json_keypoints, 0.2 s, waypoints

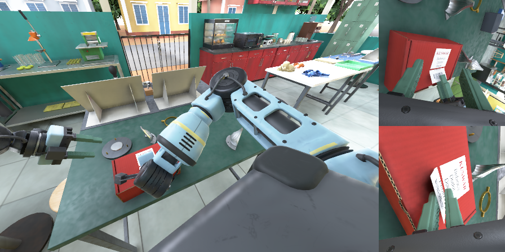R 470 -64 942, 71 -4 -70, 70 -4 71, 10. L 577 79 1036, 6 -75 -66, 1 -66 75, 56. Base. Head -33 41. Camera 148 -46 1389, 63 -41 -65, -55 -84 0
{"right": {"points": [384.8, -59.8, 1026.8, 459.2, -63.7, 931.5, 480.6, -65.1, 953.1]}, "left": {"points": [570.3, 168.6, 1115.2, 577.9, 53.8, 1064.2, 576.9, 104.3, 1007.2]}, "base": [0.0, 0.0, 0.000], "head": [-0.580, 0.713]}

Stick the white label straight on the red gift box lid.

{"right": {"points": [384.8, -60.2, 1026.6, 458.9, -64.0, 931.0, 480.8, -65.4, 953.1]}, "left": {"points": [570.3, 168.6, 1115.3, 577.9, 53.8, 1064.2, 576.9, 104.3, 1007.2]}, "base": [-0.2, 0.0, 0.000]}
